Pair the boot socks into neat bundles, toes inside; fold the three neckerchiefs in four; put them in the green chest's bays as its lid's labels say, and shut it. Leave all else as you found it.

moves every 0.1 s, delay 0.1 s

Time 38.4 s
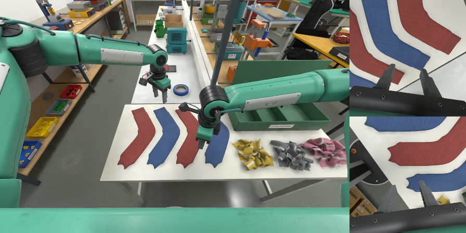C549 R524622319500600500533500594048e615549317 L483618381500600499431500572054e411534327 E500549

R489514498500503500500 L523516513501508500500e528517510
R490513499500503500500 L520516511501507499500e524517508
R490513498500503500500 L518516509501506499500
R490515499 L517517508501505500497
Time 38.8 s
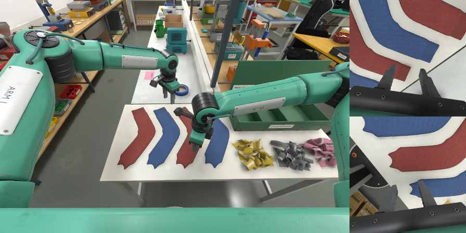C549 R520628319500600500537500593045e610553321 L492626386500600500439500579050e422541331 E500549

R491517499501501501500 L517518508500504500500
R491518499500502501497e491510505 L517520508500504500500
R491519499500502500500 L518521508500504500500
R491519499 L517521508501504500500e527520503
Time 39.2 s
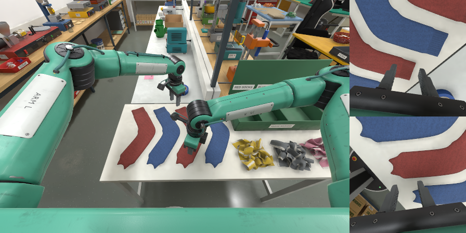C549 R516634319500600500539500592042e607555322 L499633389500600499443500582047e429546333 E500549

R491519499500502500500 L516521507501504500500e527519502
R491519499 L514521506501504500496e524522501
R493518499500502500500 L513520506500504499500e523521500
R493516499 L512517506500504499500e522520498
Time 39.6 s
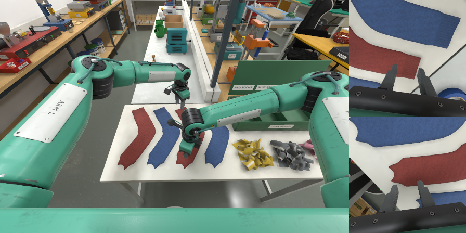C549 R513645319500600500542500591042e601563325 L507644393500600499449501586043e442557333 E500549

R494514499501501500500 L510514504501504500500
R495511499501502500500 L508511503501504500497
R496507498500502500500 L505509502501504500500
R497504499500501500500 L503505501500504500500
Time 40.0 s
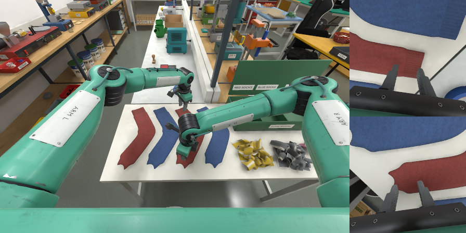C549 R510650319500600500544500590042e598566326 L510650395500600500454500589040e448563333 E500549

hold
R499500499 L500499499
hold
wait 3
L499498498
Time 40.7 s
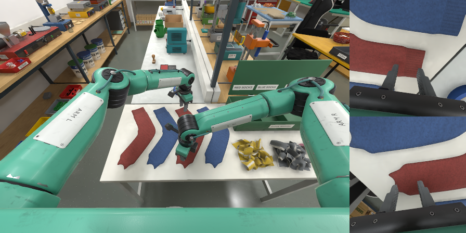C549 R510651319500600500544500590042e598567326 L511651395500600500456500590040e449564332 E500549

R498499500 L498498497
hold
hold
hold
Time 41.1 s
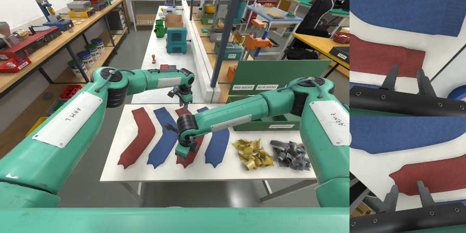C549 R510650319500600500544500590042e598567326 L511650395500600500456500590040e448563332 E500549

R500501499500501500500 L499500498
R500502499 L499502498
R500504499 L499504499
R499506498 L499506499
R499508498 L499507499
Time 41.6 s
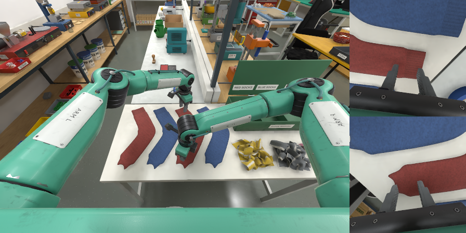C549 R510652319500600500545500589042e598568326 L511652395500600500456500590040e448564332 E500549

R499509498 L499508499
R499508499 L499508499
R499507499 L499507499
R499505499 L499504499
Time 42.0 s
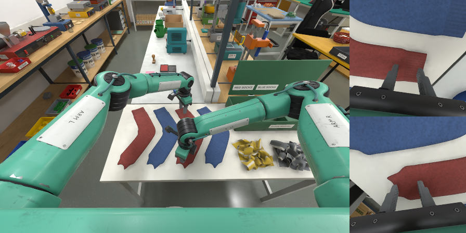C549 R510656319500600500545500589042e597571326 L510656395500600500456500590040e449568332 E500549

R499503499 L499503499
hold
hold
R500499499
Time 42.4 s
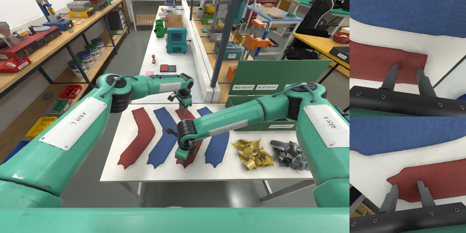C549 R510657319500600500545500589042e597571326 L510657395500600500456500590040e450568332 E500549

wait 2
R499500499 L499500498
R499502499 L499501498
L499502499
R500502499 L499502499
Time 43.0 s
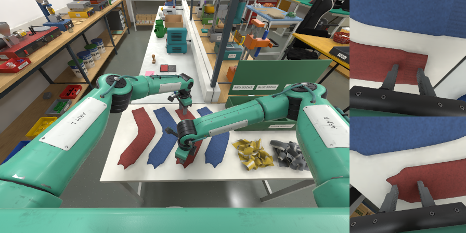C549 R510658319500600500545500589042e597572326 L510658395500600500456500590040e450569332 E500549

R500502499 L500502498
R499502499 L499502499
R499501499500500500497 L499501499
hold
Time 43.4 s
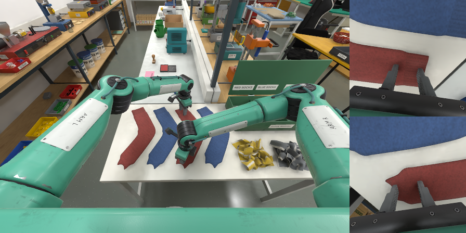C549 R510659319500600500545500589042e597572326 L510659395500600500456500590040e450570332 E500549

R500500499500500500490
hold
R500500499500500500510
hold
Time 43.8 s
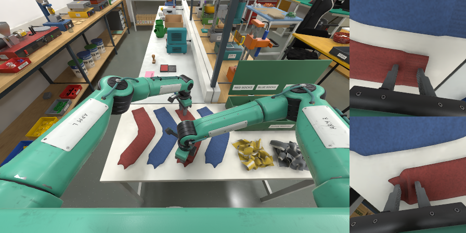C549 R510659319500600500545500589030e597572326 L510659395500600500456500590040e450570332 E500549

hold
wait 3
R499501499
L499501499
L499502499
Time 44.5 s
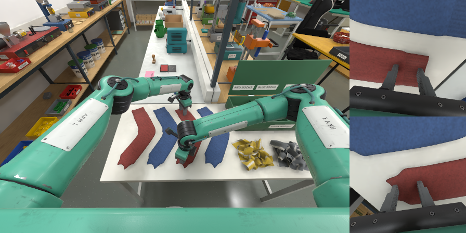C549 R510659319500600500545500589040e597572326 L510660395500600500456500590040e451570332 E500549

R500502499 L500502498
L499503498
hold
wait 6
R500502499500500500493 L500502498500500500493
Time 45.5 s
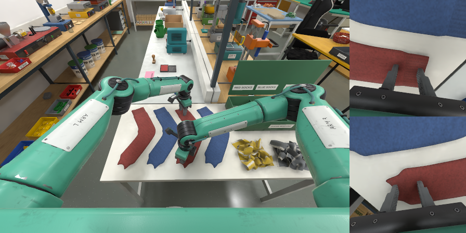C549 R510659319500600500545500589040e597573326 L510660396500600500456500590040e451571332 E500549

R500502501 L500502497
R501502501500500500496 L500502496500501500496
R501502502 L501503495
R501502502499500500494 L501503495500500500494
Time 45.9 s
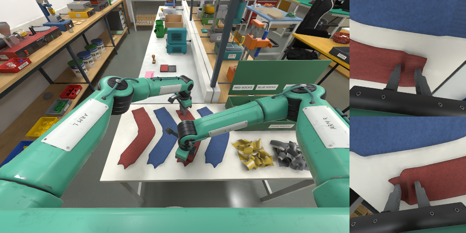C549 R510659320500600501545500589030e597572326 L511660395500600500457500590029e450570332 E500549

R502502502 L501502495
R502502502500500500495 L500502496500500500496
R502502502 L501502496
R501502502500500500496 L501503495500500500495
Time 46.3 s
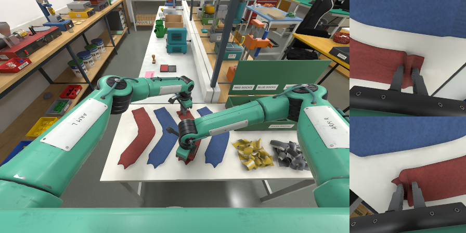C549 R511659321499600500545500589018e598572326 L511660394500600500456499590019e450570332 E500549

R501501502 L501502495
R501501502500500500495 L501502495500500500495
R501502503 L501503495
R501502502500500500497 L501503495500500500497
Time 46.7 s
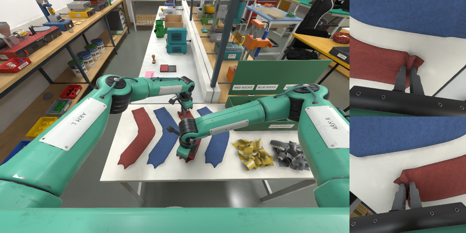C549 R511659322499600500545500589009e599572325 L512660393500600501456499590009e449569332 E500549

R502502502 L501502495
R501502502
L500503496
hold
